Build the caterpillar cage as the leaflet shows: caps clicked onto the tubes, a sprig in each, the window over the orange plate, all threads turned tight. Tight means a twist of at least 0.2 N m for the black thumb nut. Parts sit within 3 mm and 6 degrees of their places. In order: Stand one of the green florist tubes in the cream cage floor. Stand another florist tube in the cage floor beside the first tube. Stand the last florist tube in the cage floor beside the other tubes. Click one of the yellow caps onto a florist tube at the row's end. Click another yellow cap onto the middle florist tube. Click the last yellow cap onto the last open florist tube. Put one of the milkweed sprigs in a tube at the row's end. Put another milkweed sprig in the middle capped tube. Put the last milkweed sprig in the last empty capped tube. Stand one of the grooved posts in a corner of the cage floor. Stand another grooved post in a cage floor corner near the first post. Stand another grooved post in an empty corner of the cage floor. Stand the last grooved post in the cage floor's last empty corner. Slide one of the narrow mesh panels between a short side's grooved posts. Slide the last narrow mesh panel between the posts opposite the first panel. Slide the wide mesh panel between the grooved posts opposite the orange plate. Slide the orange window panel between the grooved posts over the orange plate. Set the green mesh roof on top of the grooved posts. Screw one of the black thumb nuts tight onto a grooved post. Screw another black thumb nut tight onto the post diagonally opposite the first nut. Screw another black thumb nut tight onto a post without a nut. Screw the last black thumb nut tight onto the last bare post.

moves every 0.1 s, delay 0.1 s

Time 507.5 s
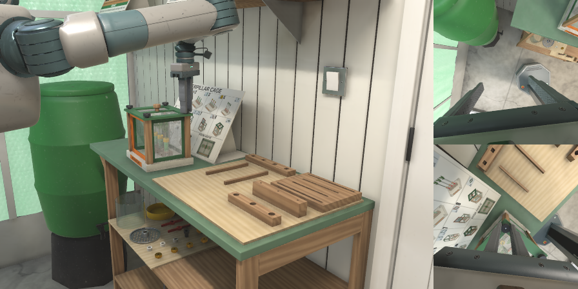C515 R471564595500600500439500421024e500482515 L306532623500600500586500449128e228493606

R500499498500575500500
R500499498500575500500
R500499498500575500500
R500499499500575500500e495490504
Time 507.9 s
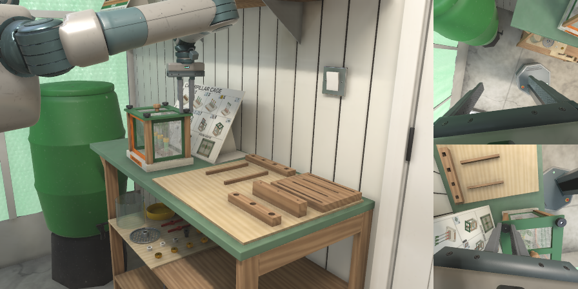C515 R471564595500600500400500493024e499479515 L306532623500600500586500449128e228493606

R501499499500575500500
R501499499500575500500
R500499498500575500500
R500499498500575500500e494488504
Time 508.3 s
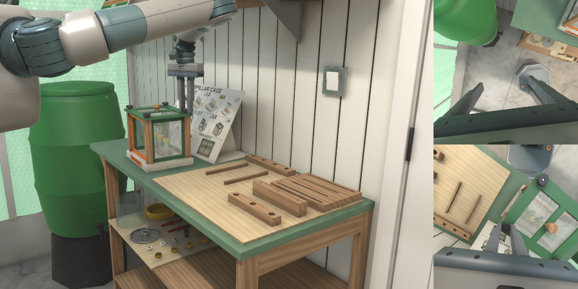C515 R472564595500600500428500569024e498476516 L306532623500600500586500449128e228493606

R500499498500575500500
R500499499500575500500
R500499499500575500500
R500499499500575500500
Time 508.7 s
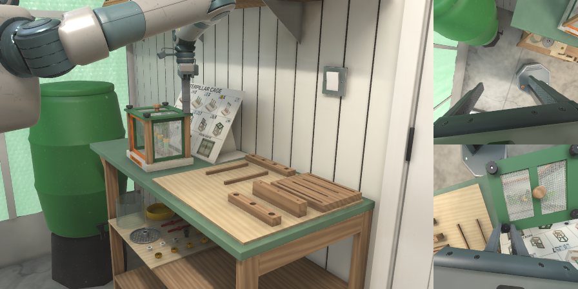C515 R471564595500600500503500600024e496472516 L306532623500600500586500449128e228493606

R501499499500563500500e493488505
R501499498500540500500
R501499498500519500500
hold
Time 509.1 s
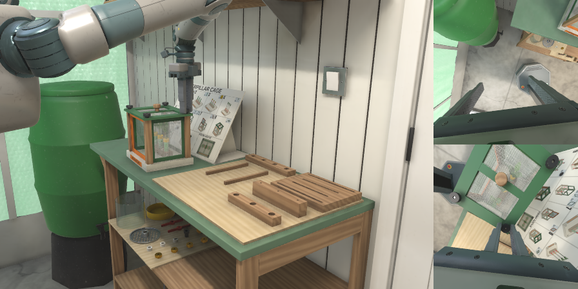C515 R471564595500600500562500578024e494468517 L306532623500600500586500449128e228493606

hold
hold
R500499499500500500510
hold
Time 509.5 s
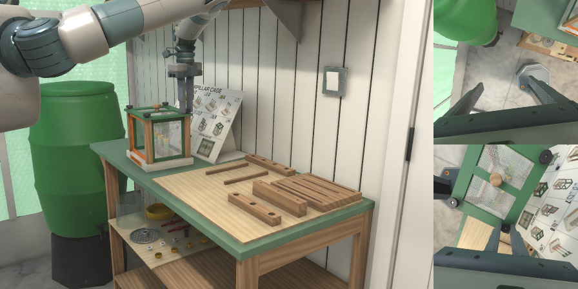C515 R471564595500600500564500577024e494468517 L306532623500600500586500449128e228493606

hold
hold
R501499498500496500500
R501499498500478500500
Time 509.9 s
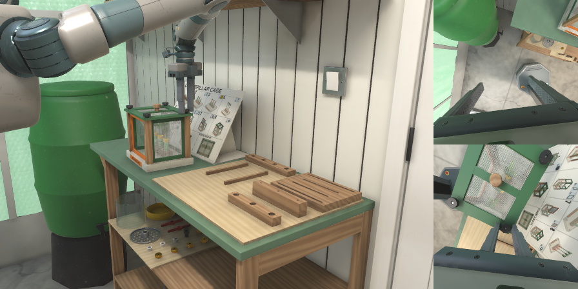C515 R471564595500600500564500577034e494468517 L306532623500600500586500449128e228493606

R501499498500458500500
R500499498500441500500
R500499498500434500500
R500500499501431500500e505513500
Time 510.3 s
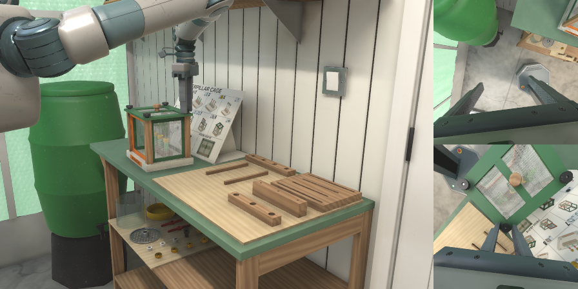C515 R472564595500600500515500599034e496472517 L306532623500600500586500449128e228493606

R500500498501430500500
R500499499501430500500
R500499498500430500500
R500499498500430500500
